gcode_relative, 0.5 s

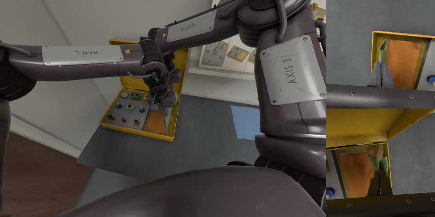R 564 -190 178, -1 -22 -98, -47 -86 20, 2. L 413 -111 177, -10 -18 -98, 46 86 -21, 2. Base. Head -15 52. Camera 129 -21 599, 59 -16 -79, -26 -97 0

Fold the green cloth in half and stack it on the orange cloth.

T1 G91 G1 X-6.6 Y-13.1 Z-23.2 A-0.2 B0.0 C0.2 S1.5
T2 G91 G1 X-6.3 Y-13.4 Z-22.9 A0.1 B-0.1 C0.2 S4.8
